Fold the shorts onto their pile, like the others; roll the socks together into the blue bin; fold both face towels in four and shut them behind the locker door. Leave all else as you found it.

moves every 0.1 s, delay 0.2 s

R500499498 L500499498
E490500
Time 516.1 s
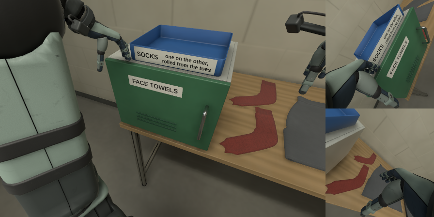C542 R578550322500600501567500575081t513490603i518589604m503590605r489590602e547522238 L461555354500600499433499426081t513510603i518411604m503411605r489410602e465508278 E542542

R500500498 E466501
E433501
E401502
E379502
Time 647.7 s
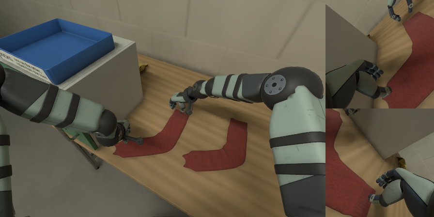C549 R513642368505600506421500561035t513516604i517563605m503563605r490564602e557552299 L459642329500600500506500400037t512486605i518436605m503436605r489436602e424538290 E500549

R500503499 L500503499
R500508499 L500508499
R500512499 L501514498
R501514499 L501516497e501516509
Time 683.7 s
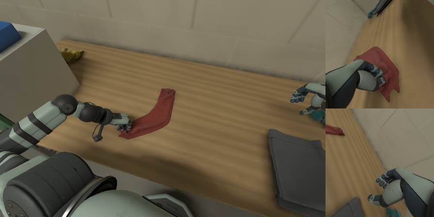C554 R606601320500600500500500600036t513515604i518563606m503563605r489564602e594524231 L453658328495600498409495459000t513463603i518451605m504453604r489457603e384601277 E526554

L507490503496499509500r500501500e521415546
L507490503496500509500e534422542
L512492502496501509500e542440538
L513495504496500510500t505470480
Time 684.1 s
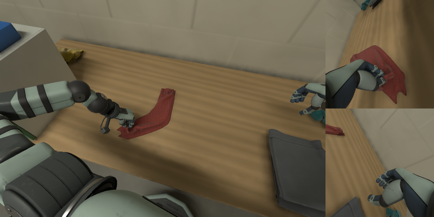C555 R606601320500600500500500600036t513515604i518563606m503563605r489564602e594524231 L456653329481598492411479459000t513462603i519452606m504453604r489457603e388572296 E526554

L513499505495500510500
L513502505495500510500
L513504505495500511500
L513505504495500511500
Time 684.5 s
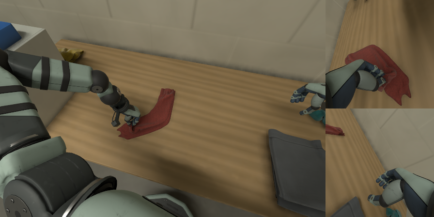C555 R606601320500600500500500600036t513515604i518563606m503563605r489564602e594524231 L460652331466593485415463462000t513462603i519452606m504453604r489458603e407552311 E526554

L512507504495500511500
L510508504496500510500
L508508503496500509500
L505507501497500507500
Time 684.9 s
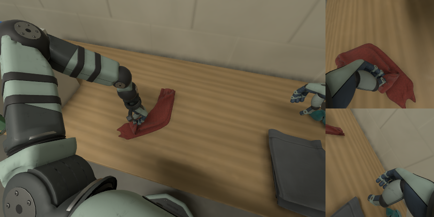C555 R606601319500600500500500600036t513515604i518563606m503563605r489564602e594524230 L465654333451585478423447465000t513462603i519452606m504453604r489458603e426548320 E526554

L504506501498500505500
L502504500499500503500
hold
hold
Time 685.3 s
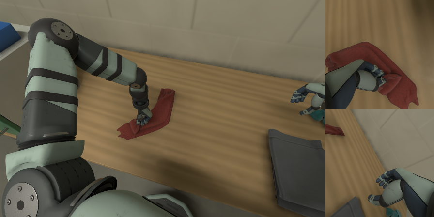C555 R605601319500600500500500600036t513515604i518563606m503563605r489564602e594524230 L468657334442577474429437468000t513462603i519452606m504453604r489458603e438550323 E526554

hold
hold
L500502500
L501503500t505470481
L501503500t503477487i498518492m500507497r500499500
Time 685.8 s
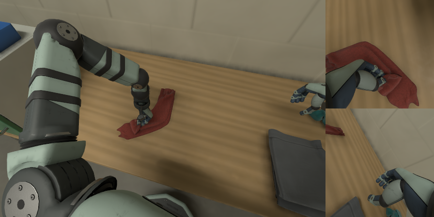C555 R605601319500600500500500600036t513515604i518563606m503563605r489564602e594524230 L468658334442577474430436468000t513462603i519452606m504453604r489458603e439550324 E526554

Lt501494497i498507497m499502500r500495500
Lt500508501i500499499m499497501r500493500
Lt501510502i501498500m500496502r500493500
L500499499t500510502i501498500m500496501
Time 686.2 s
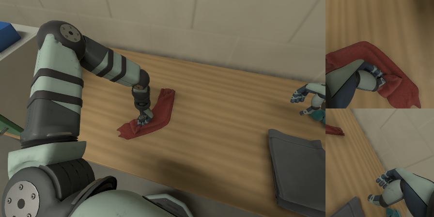C555 R605601319500600500500500600036t513515604i518563606m503563605r489564602e594524230 L468659334442577474430436468000t512463603i517452606m503454604r489456602e440551324 E526554

Li500498500r500497500
Lt500504501i500496500m500497500r500496500
L500498500t500501500i500498500m500499500r500498500
L501494500501500498500t500503500i500496500m500496500r500496500
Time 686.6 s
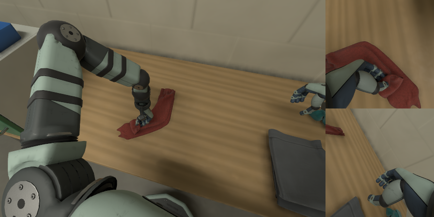C555 R605601319500600500500500600036t513515604i518563606m503563605r489564602e594524230 L469659335442577474430436468011t512473605i518450605m503449605r489450602e440551324 E526554

L503490501503500495500t500501500i500499500m500499500r500499500
L506486501503500493500t500503500i500497500m500496500r500496500
L507482502504500491500t500501500i500499500m500499500r500499500
L505483502504500491500t500503500i500497500m500497500r500497500
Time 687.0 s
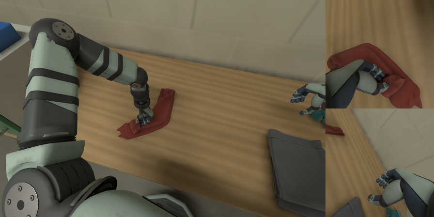C555 R605601319500600500500500600036t513515604i518563606m503563605r489564602e594524230 L470656335445580476427440467016t512475605i518446605m503447605r489446602e438549323 E526554

L502486500504500490500t500501500i500499500m500499500r500499500
L497489498505500488500t500503500i500497500m500497500r500497500
L491491496506500487500t500501500i500499500m500499500r500499500
L486492494507500486500t500503500i500497500m500497500r500497500
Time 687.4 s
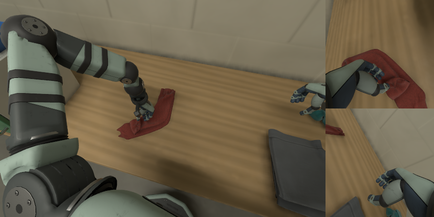C555 R605601319500600500500500600036t513515604i518563606m503563605r489564602e594524230 L472650336458589481419454464020t512477605i518444605m503444605r489444602e428546320 E526554

L482493492507500486500t500501500i500499500m500499500r500499500
L478494490506500487500t500503500i500497500m500497500r500497500e442532466
L476495489506500488500t500501500i500499500m500499500r500500499e440549457
L479497491505499490500t500503500i500497500m500497500r500497500e450569455
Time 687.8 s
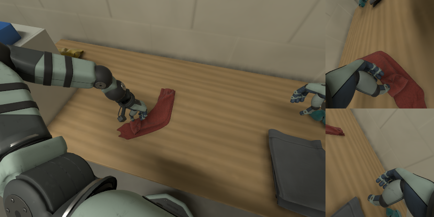C555 R606601319500600500500500600036t513515604i518563606m503563605r489564602e594524230 L467647334477597490412475460025t512479605i518442605m503442605r489441603e407551310 E526554

L486499492503500493500e470584462
L492499492502502494500e489578470
L490499492502501495500e497555473
L487499492502500496500t501501500
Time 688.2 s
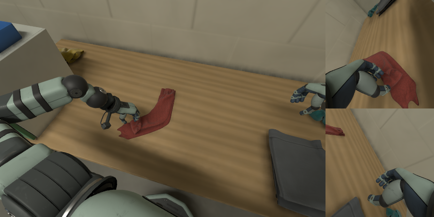C554 R606601320500600500500500600036t513515604i518563606m503563605r489564602e595524231 L460646331492600497409491459030t512482605i518439605m503439605r489439602e386581292 E526554

L485499492502499495500e497524473
L487499493501499496500e497513479
Le498503491
hold
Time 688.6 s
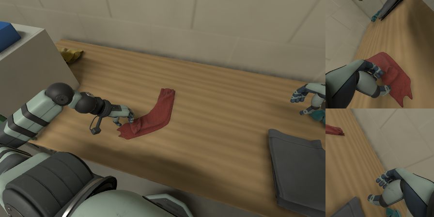C555 R606601320500600500500500600036t513515604i518563606m503563605r489564602e594524231 L455646328499600500409499459031t513483605i518439605m503439605r489438602e384600279 E526554

hold
hold
L500499499501500500500
L499500498
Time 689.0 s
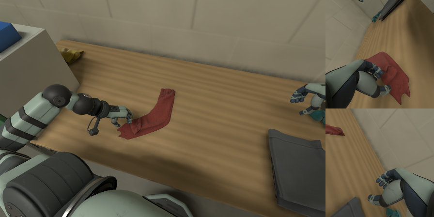C555 R606601320500600500500500600036t513515604i518563606m503563605r489564602e594524231 L454646328500600500409500459031t513483605i518439605m503439605r489438602e384601277 E526554

L498504498
L498508498t500499500i500501500m500501500r500501500e499499498
L497513497e498500495
L495517496
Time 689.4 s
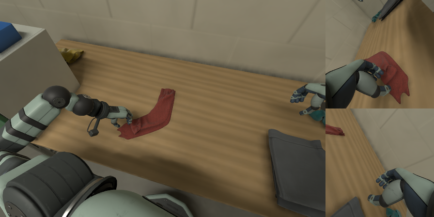C554 R606601320500600500500500600036t513515604i518563606m503563605r489564602e594524231 L453647328500600500409500459031t513483605i518439605m503439605r489438602e384602276 E526554

L495518496i500501500m500501500
L495518496t500499500r500501500
L497516498500500500500
L499513498
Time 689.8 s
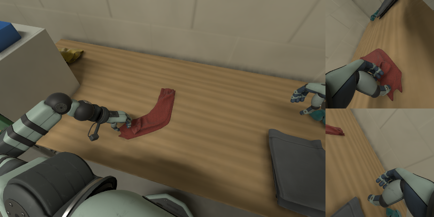C554 R606601320500600500500500600036t513515604i518563606m503563605r489564602e594524231 L451656327500600500409500459029t513482605i518440605m503440605r489439602e384604272 E526554

L500510499
L500509499
L500507499e503505500
L500505499
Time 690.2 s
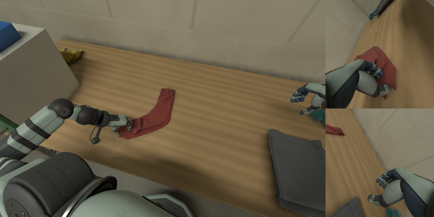C555 R606601320500600500500500600036t513515604i518563606m503563605r489564602e594524231 L451660327500600500409500459028t513481605i518440605m503440605r489440602e384605271 E526554

L500503499
L500502499
hold
hold
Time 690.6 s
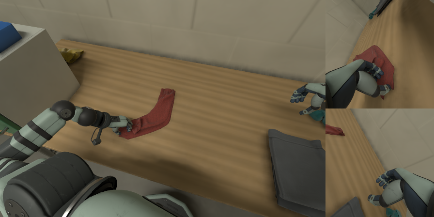C554 R606601320500600500500500600036t513515604i518563606m503563605r489564602e594524231 L451662327500600500409500459028t513481605i518441605m503441605r489440602e384607270 E526554

Lt500498500i500500501m500501500r500502500
Lt500494499i500502500r500504500
Lt501482495i500509498m500505499r500506500
Lt502472490i499515496m500508498
Lt502481493i499512497r500504500
Lt500495499i500505499m500503500r500504500
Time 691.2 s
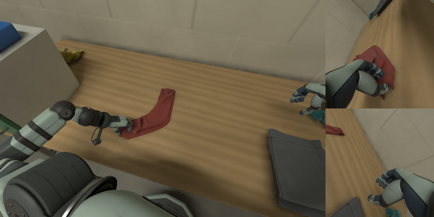C554 R606601320500600500500500600036t513515604i518563606m503563605r489564602e594524231 L451662327500600500409501459019t513475604i518443605m503442605r489444602e384607270 E526554

Lt500501501i500503500
Lt500504502i500501500m500499501r500501500
Lt499513504i500496501m500498501r500497500
Lt499514505i500496502m500497502
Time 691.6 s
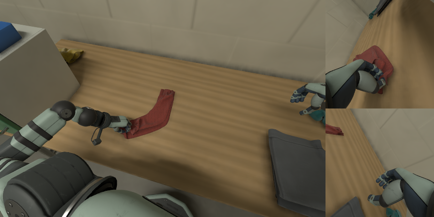C554 R606601320500600500500500600036t513515604i518563606m503563605r489564602e594524231 L451663327500600500409500459000t514462600i517450604m503448604r489449602e385607270 E526554

Lt499509504m500499502r501500500
Lt500498500i500499501m500499501r500503500
Lt502483495i500507498m500505499r500506500
Lt502478492i500510497m500507498r500506500
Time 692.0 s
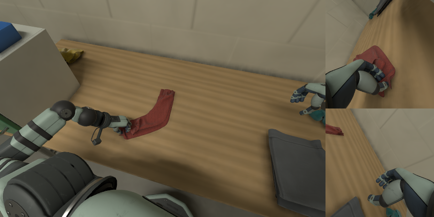C554 R606601320500600500500500600036t513515604i518563606m503563605r489564602e594524231 L451662327500600500409500459013t513473605i517449605m503447605r489446602e385607271 E526554

Lt501488496i500506498m500504499
Lt500497499i500503499
Lt500496499r500502500
hold
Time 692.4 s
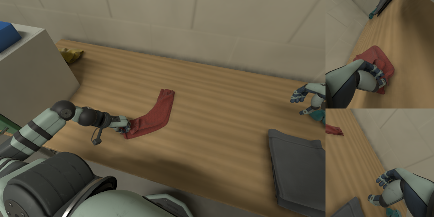C554 R606601320500600500500500600036t513515604i518563606m503563605r489564602e594524231 L451663327500600500409500459000t514463602i518451604m503452604r490453603e384607270 E526554

Lt501488495i500508497m500503499
Lt503478488i499514494m500507497
Lt504473483i499518492m501509496
Lt504472482i499519491
hold
Lt505472481i500520491m500508496r500501500
hold
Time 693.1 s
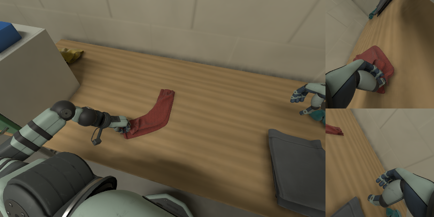C554 R606601320500600500500500600036t513515604i518563606m503563605r489564602e594524231 L451663327500600500409500459000t513462602i517451604m504453604r490455603e384607271 E526554

hold
Lt505471481m501508496
Lr500501500
Li499521490
Lm500508496
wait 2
L500499498499500501500m501507497
